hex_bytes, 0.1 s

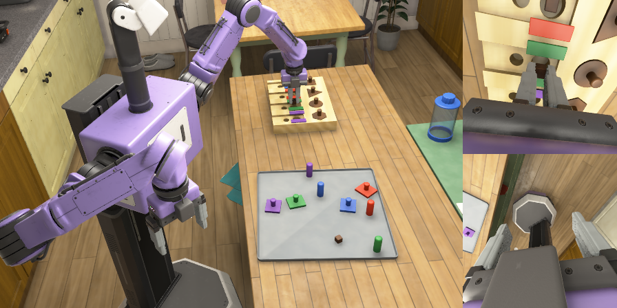R -163 742 677, 0 100 0, -77 0 -63, 94. L 166 1009 1592, 0 100 0, 100 0 1, 16. Base. Camera 1082, -5 62 78, 100 8 0

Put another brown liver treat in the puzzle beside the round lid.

8008008008008008000007FF803840800800800DD7800800800
